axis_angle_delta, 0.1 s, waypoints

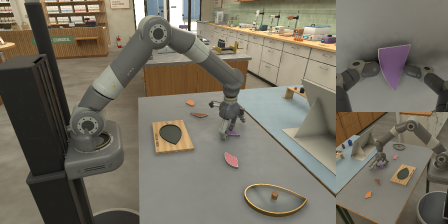R 677 37 8, 7 5 -100, 79 61 8, 38, tips 0 -32 158, 30 125 157, 0 29 160, -30 125 157. Base. Camera 166 -755 570, 23 87 -44, 96 -27 -3

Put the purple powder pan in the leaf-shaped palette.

rotation: 0.36 0.27 -0.89 0.6; gripper: 2.0; thumb: 0.0 0.5 0.0; index: 0.0 0.0 0.0; middle: 0.0 -0.5 0.0; ring: 0.0 0.0 0.0
base: 0.0 0.0 0.0
